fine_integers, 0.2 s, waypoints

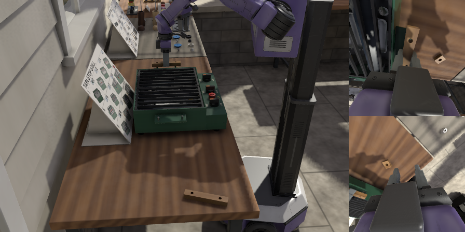R 479 -350 197, 0 0 -100, -48 -88 0, 42. L 528 -24 136, 0 0 -100, 18 -98 0, 23. Base. Camera 265 1513 814, 12 -84 -53, -99 -13 -2
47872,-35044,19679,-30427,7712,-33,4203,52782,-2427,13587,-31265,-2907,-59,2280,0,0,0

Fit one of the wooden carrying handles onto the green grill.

47887,-35005,19673,-30431,7712,-31,4203,52789,-2447,12746,-31277,-2925,-49,42,-5,-1,4
